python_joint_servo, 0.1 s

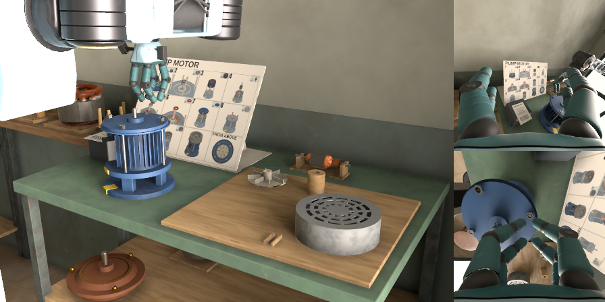R joints 86 12 -86 84 -94 93 -109, 465 16 218, 0 0 -100, 100 2 0, 8, tips 18 -12 131, 19 12 131, -19 12 131, -19 -12 131. L joints -1 22 55 127 -81 85 -108, 412 367 404, 80 -60 -7, -55 -77 31, 112, tips 19 66 131, 19 -66 131, -19 -66 131, -19 66 131. Torso joints 771. Base. Camera -441 -784 472, 80 51 -32, 54 -84 -1
right.servo_j([1.507, 0.208, -1.496, 1.474, -1.639, 1.627, -1.898])
right.gripper.move(0.008)
right.move_thumb(0.018, -0.012, 0.131)
right.move_index(0.019, 0.012, 0.131)
right.move_middle(-0.019, 0.012, 0.131)
right.move_ring(-0.019, -0.012, 0.131)
left.servo_j([-0.019, 0.382, 0.965, 2.221, -1.420, 1.482, -1.881])
left.gripper.move(0.112)
left.move_thumb(0.019, 0.066, 0.131)
left.move_index(0.019, -0.066, 0.131)
left.move_middle(-0.019, -0.066, 0.131)
left.move_ring(-0.019, 0.066, 0.131)
torso.move(0.771)
base.move(0.000, 0.000, 0.000)

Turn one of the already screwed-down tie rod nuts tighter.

right.servo_j([1.503, 0.183, -1.518, 1.416, -1.644, 1.603, -2.462])
